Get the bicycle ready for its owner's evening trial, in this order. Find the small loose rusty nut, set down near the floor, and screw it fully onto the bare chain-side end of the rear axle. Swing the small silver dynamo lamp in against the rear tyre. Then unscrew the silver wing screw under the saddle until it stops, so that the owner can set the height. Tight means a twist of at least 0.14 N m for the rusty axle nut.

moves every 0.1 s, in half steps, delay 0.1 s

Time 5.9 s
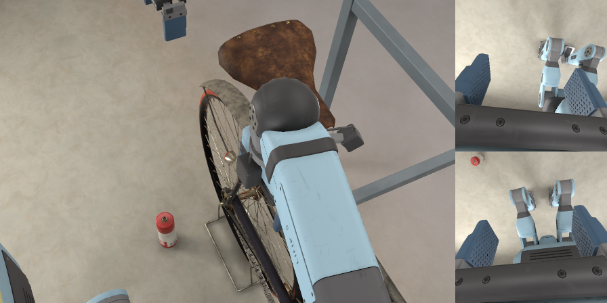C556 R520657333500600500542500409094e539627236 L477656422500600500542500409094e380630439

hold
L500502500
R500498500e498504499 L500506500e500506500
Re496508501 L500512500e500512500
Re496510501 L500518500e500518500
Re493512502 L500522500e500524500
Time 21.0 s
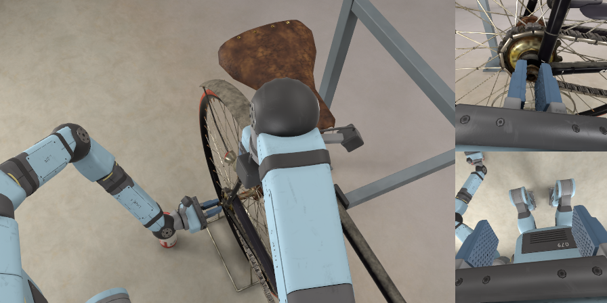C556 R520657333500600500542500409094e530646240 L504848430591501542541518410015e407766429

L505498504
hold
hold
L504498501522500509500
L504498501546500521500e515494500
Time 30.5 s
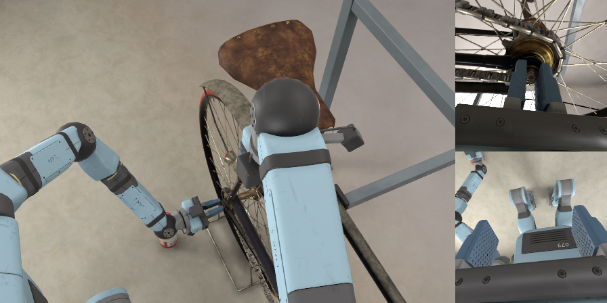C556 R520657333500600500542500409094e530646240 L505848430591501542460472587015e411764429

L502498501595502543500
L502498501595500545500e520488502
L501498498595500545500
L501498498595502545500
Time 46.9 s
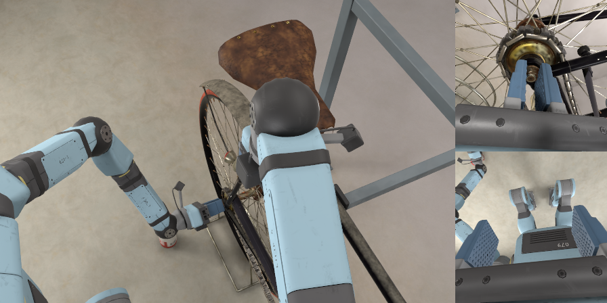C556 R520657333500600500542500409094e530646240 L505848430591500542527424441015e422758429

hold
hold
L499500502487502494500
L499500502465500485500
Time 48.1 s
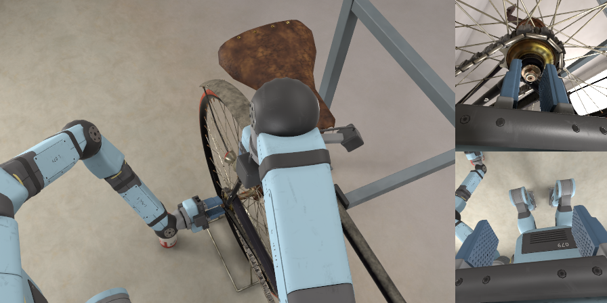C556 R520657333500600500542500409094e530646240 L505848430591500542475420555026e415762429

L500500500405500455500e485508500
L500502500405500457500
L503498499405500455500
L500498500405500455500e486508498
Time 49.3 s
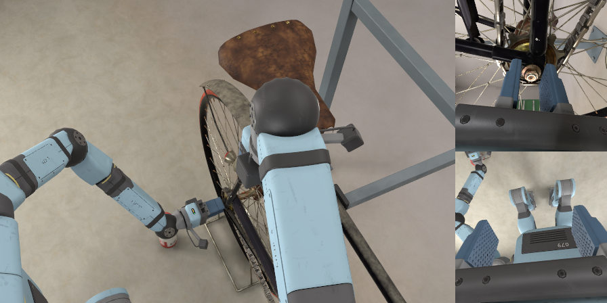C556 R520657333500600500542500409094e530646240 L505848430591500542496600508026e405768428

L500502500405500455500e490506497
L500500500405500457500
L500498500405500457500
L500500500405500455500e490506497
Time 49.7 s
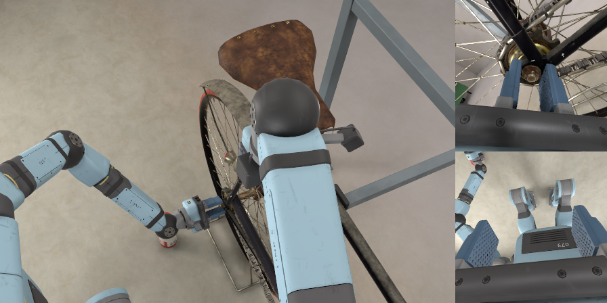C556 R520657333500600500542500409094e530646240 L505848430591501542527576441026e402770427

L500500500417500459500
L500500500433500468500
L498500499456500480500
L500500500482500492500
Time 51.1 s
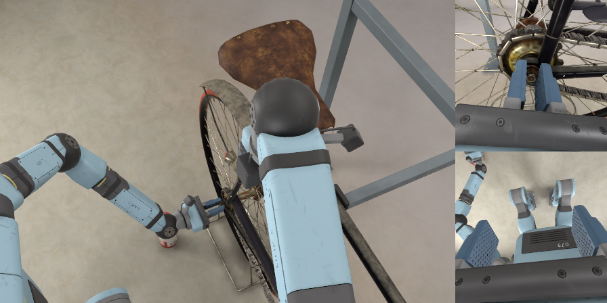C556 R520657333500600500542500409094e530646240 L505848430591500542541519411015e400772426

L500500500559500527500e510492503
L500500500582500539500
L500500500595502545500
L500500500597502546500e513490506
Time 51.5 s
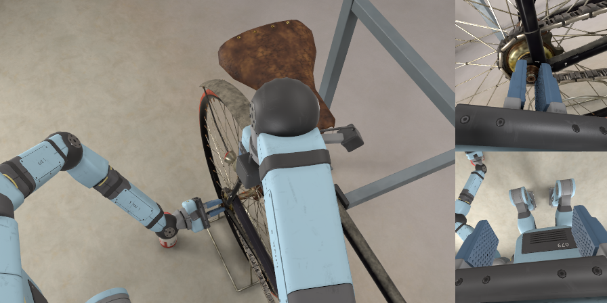C556 R520657333500600500542500409094e530646240 L506848430591500542531568433015e401771426

L500500500599500546500
L500500500599500546500
L499500502599500546500e513490506
L499498502599500546500
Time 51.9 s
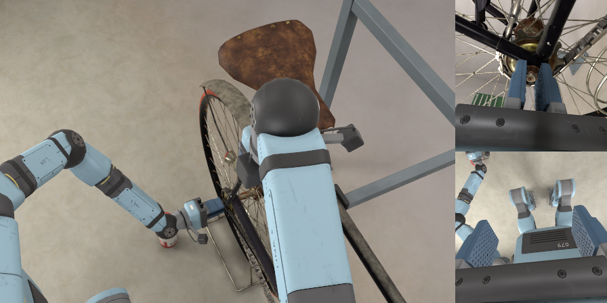C556 R520657333500600500542500409094e530646240 L506848430591500542500600500015e403769427

L499498502599500546500
L499498502599500546500e513488504
L499498502599500546500
L500498500599500546500
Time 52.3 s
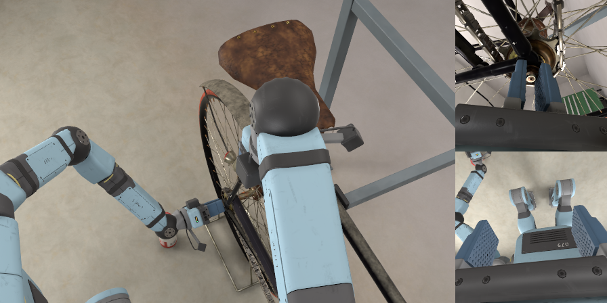C556 R520657333500600500542500409094e530646240 L505848430591500542469567567015e407767428

L500498500599500546500e515488505
L500498500599502546500
L502498501599502546500
L502498501599500546500e518488502
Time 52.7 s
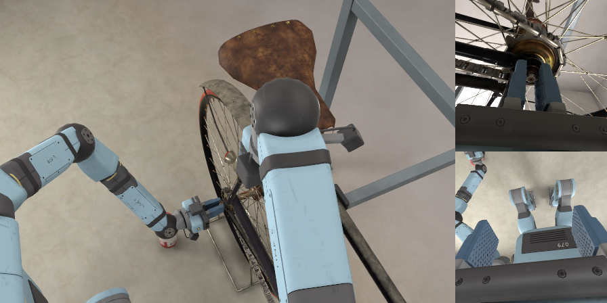C556 R520657333500600500542500409094e530646240 L505848430591500542458491590015e410765429

L502498501599500546500
L500498500599502546500
L500498500590500541500e516486503
L500498500571500533500
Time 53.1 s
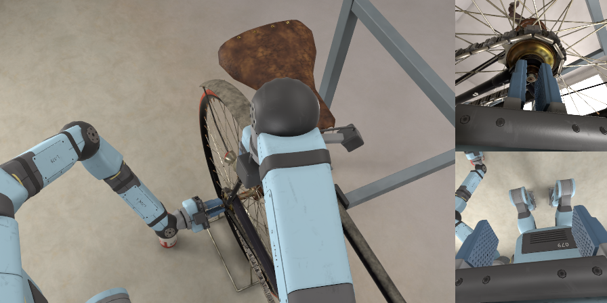C556 R520657333500600500542500409094e530646240 L506848431591500542474421556015e413763429

L501498498555500526500
L500498500544500520500
L500498500536502518500
L500498500533500515500
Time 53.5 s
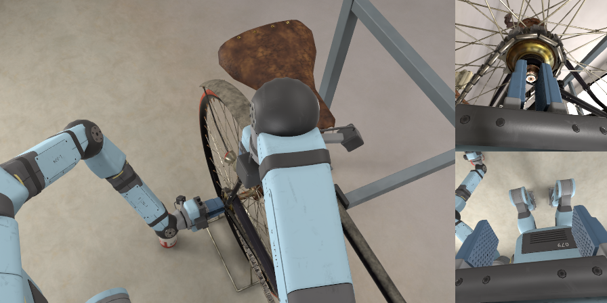C556 R520657333500600500542500409094e530646240 L506848430591500542490403522015e416762429

L500498500524500510500
L499498502511500506500
hold
hold
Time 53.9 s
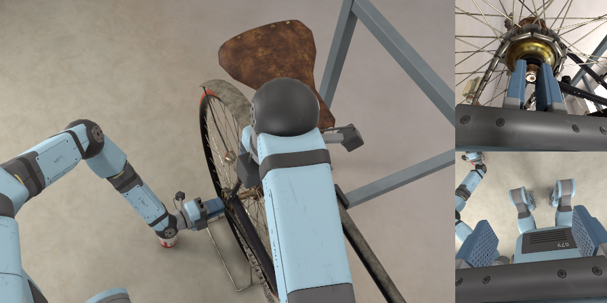C556 R520657333500600500542500409094e530646240 L506848430591500542496400509016e417761429

L499498502502500501512
hold
hold
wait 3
L497500497498500499500
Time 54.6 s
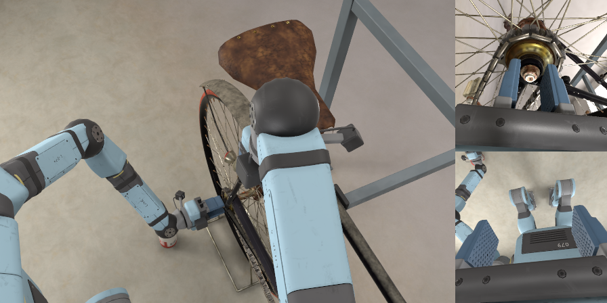C556 R520657333500600500542500409094e530646240 L506848431591500542496400508028e416761430

L489500494494500498500e499494504
L480498489487500494497
L473490485478500489500
L472476483471500486494
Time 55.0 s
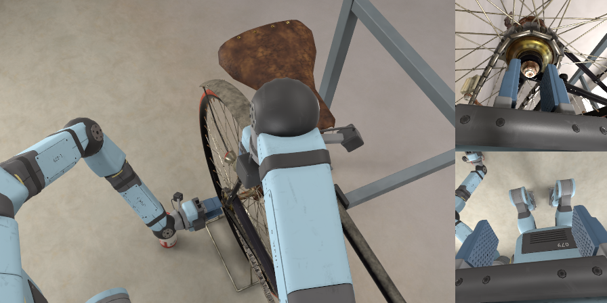C556 R520657333500600500542500409094e530646240 L503847429591500542494401513027e416760430

L480458485469500486500
L492440487468500483496
L501428490466500483500
L505422491465500485496e474456528
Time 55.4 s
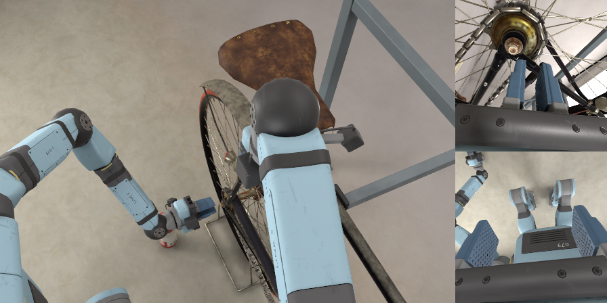C556 R520657333500600500542500409094e530646240 L499839426591500542484408536017e408756435

L507420490467500485500e475456526
L507420490468500483497e472460522
L507420492468500483500e471462520
L507418492466500483500e469464517
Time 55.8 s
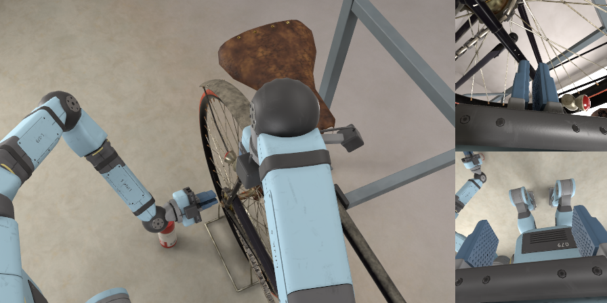C556 R520657333500600500542500409094e530646240 L500821424591501542474423558009e402746441

L507420490466500483500e470466516
L507420490468500483491e473468512
L507420492468500483500e473466512
L507420492468500483500
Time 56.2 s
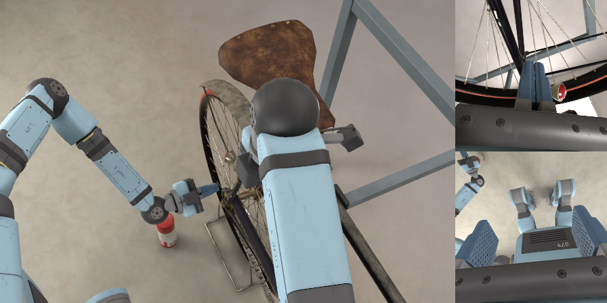C556 R520657333500600500542500409094e530646240 L502803422591501542465445576000e396738444

L509422490466500483500
L513424494466500483500
L520426498468500483500
L521432498469502486500
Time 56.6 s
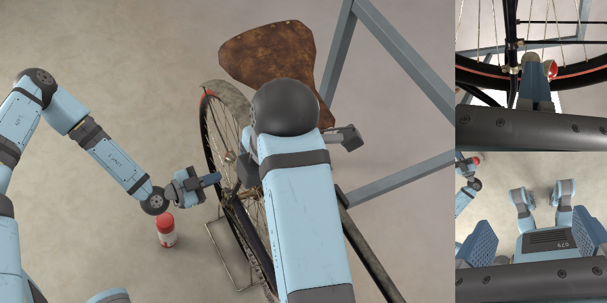C556 R520657333500600500542500409094e530646240 L504786420591500542460471587000e390733446

L521438500471502486500
L518450502476500488500e501482504
L515466500483500493500
L508482501491500495500
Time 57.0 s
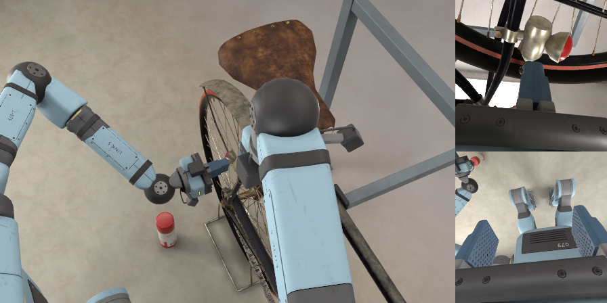C556 R520657333500600500542500409094e530646240 L508772420591501542458495591000e389729447

hold
hold
hold
L510500503
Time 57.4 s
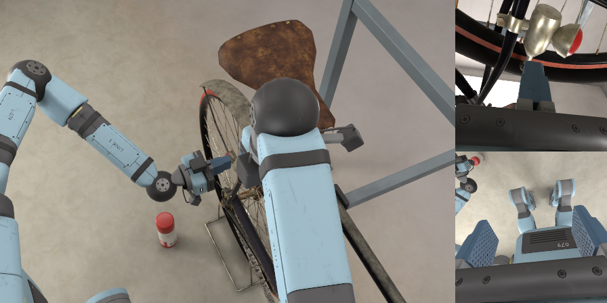C556 R520657333500600500542500409094e530646240 L509770420591500542458500591000e389728447

L517500507
L522500509
L522500511
L520500511
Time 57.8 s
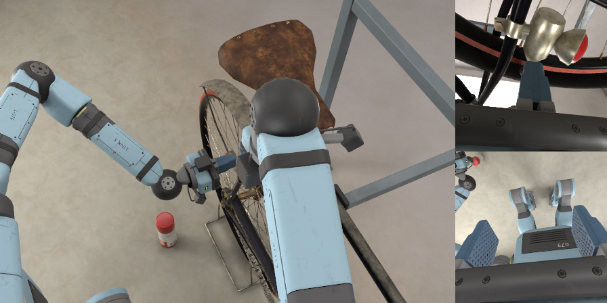C556 R520657333500600500542500409094e530646240 L513770421591500542458500591000e391728447

L515500507
L513502504
L515502505
hold
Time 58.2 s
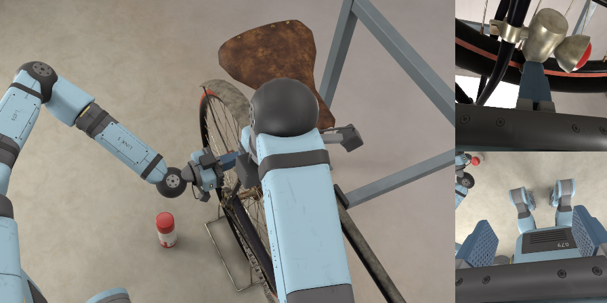C556 R520657333500600500542500409094e530646240 L515770423591500542458499591000e393729447

hold
hold
L503500499494500498500
L493496496491500495510
L479488487486500491506
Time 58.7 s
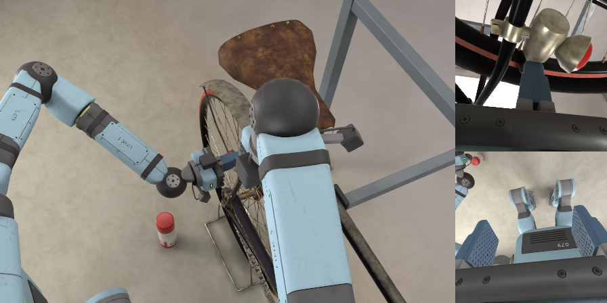C556 R520657333500600500542500409094e530646240 L515770422591501542458502591000e393729447

L466480481480500489509
L471470478475500488500
L481462479469500486509
L495454477467500485500e495486503
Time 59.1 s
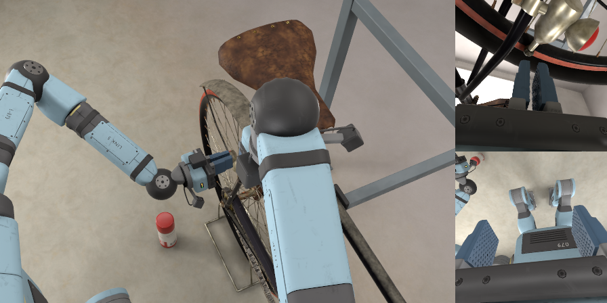C556 R520657333500600500542500409094e530646240 L509764418591501542459521589011e388728447

L502450480468500483505
L507446479468500483500
L509446480467500485504
L509446480467500485500
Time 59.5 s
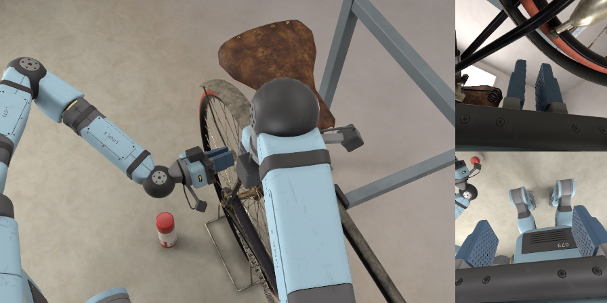C556 R520657333500600500542500409094e530646240 L510753414591501542463547580020e387726448

L508446482468500483504
L509446480468500483500
L509446480468500483504
L509446480465500485500e514492502
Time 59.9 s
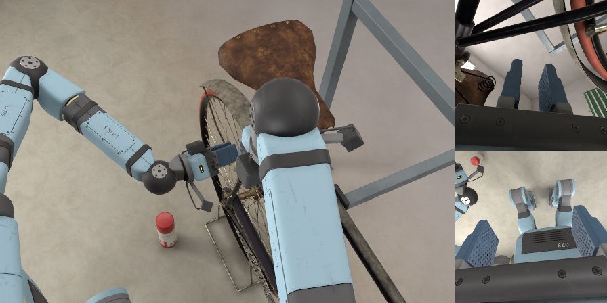C556 R520657333500600500542500409094e530646240 L512741409591500542470570565028e389725448

L509446480465500485505e516490503
L507446479468500483500e516494501
L508446482468500483500e519496500
L510448482467500485500
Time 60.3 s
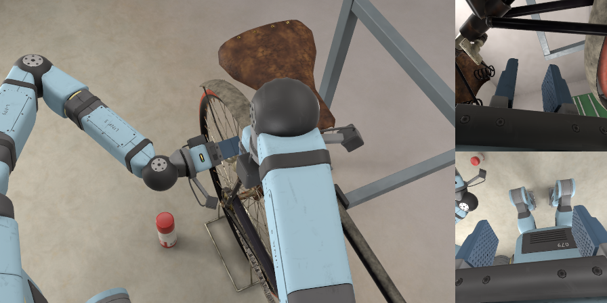C556 R520657333500600500542500409094e530646240 L513729405591500542479587544033e393724448

L512448481467500485500
L514448483468500483500
L517452487468500483500
L518456489469500486500
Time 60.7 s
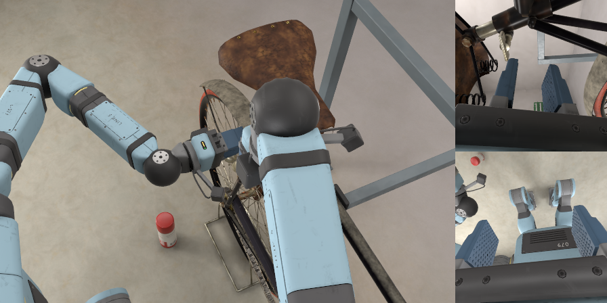C556 R520657333500600500542500409094e530646240 L516718401591500542490598520033e398724448

L517462493473500487500
L513472494480500489500
L508482496487500494500
L503490497
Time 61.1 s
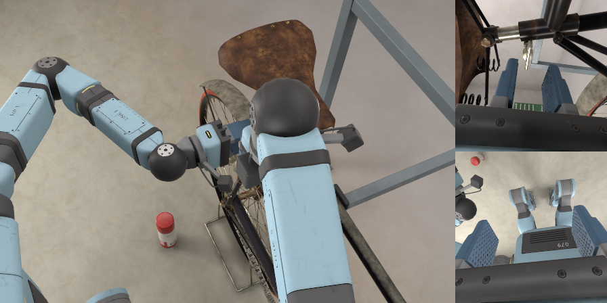C556 R520657333500600500542500409094e530646240 L519710399591501542499600501033e404724447

hold
hold
hold
L509502505500500500491e504494499
L519502512
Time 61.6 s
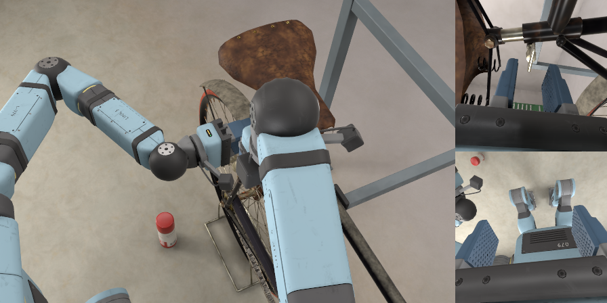C556 R520657333500600500542500409094e530646240 L520710399591501542499600500033e405724447

L527500515
L531500516
L523500514
L513500506
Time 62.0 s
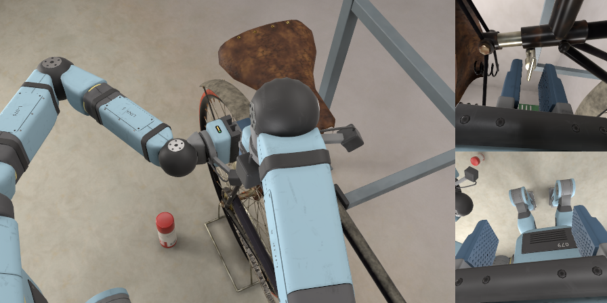C556 R520657333500600500542500409094e530646240 L525710402591501542499600500024e407724446

L506500502
hold
hold
L500500500500500500476
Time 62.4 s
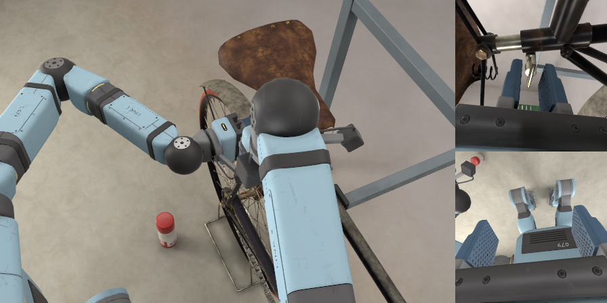C556 R520657333500600500542500409094e530646240 L527710403591501542499600500024e408724446

hold
hold
hold
hold
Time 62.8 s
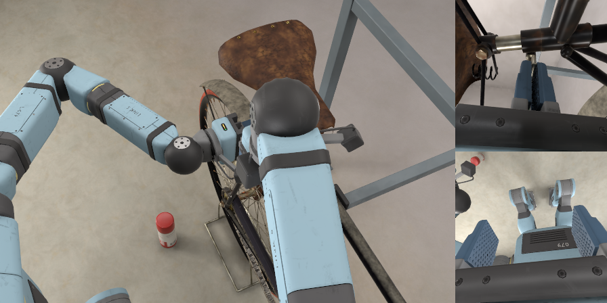C556 R520657333500600500542500409094e530646240 L527710403591500542500600500005e408724446

hold
L500500500478500489500
L500500500454500479500
L500500500431500467500e502534492
L500500500414500460500
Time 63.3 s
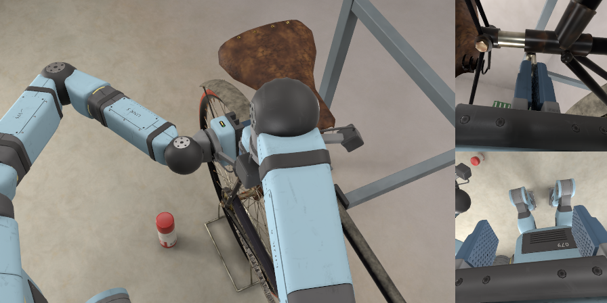C556 R520657333500600500542500409094e530646240 L527710403591500542510597477005e408727445

L500500500408500458500
L500500500406500458500e506560481
L500500500406500458500
L500500500406498458500e511566472
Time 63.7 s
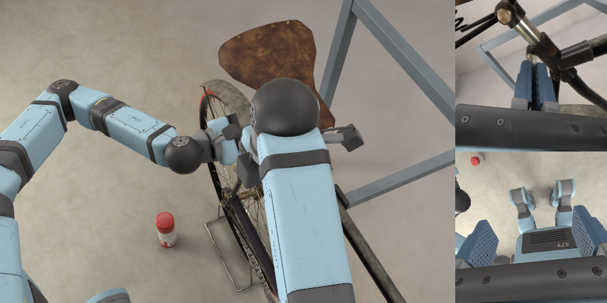C556 R520657333500600500542500409094e530646240 L527710403591500541535552422005e409739442

L500500500405498457500
L500500500405500457500e515576461
L500500500406500458500
L500500500406500458500e522582444
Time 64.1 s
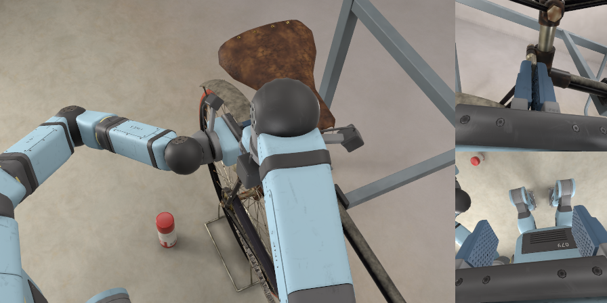C556 R520657333500600500542500409094e530646240 L527710403591500542541476412005e411755435

L500500500406500458500
L500500500406500458500e529586421
L500500500407500456500
L500500500408498458500e540580401
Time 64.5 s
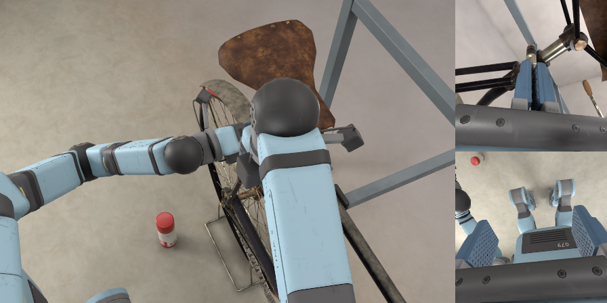C556 R520657333500600500542500409094e530646240 L527710403591500541522414453005e417773420

L500500500425498466500
L500500500445498474500
L500500500469498486500
Le506506489
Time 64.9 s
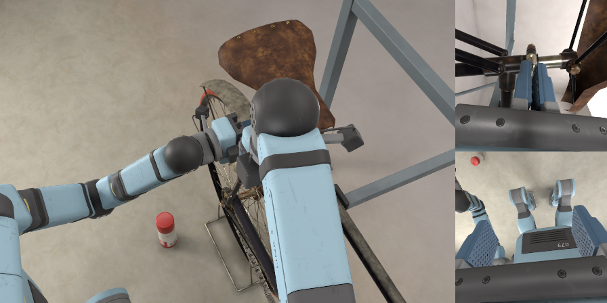C556 R520657333500600500542500409094e530646240 L527710403591500541500400501005e424787401

hold
hold
L500502500490498497523
hold
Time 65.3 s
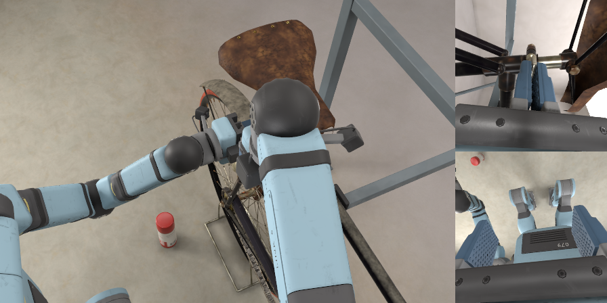C556 R520657333500600500542500409094e530646240 L527710403591500541500400500005e424787401

hold
hold
hold
L500500500495500496500
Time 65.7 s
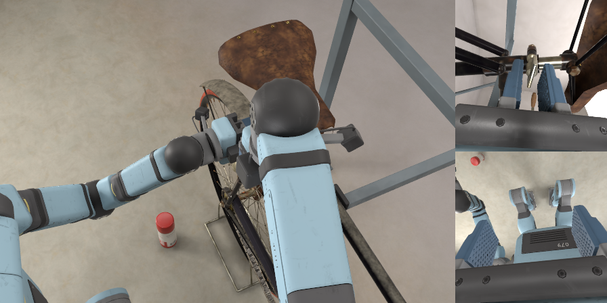C556 R520657333500600500542500409094e530646240 L527710403591501542500400502028e424788400

L498498499499500497513
L491498495498500499500
L480500489498500499512
L464500482
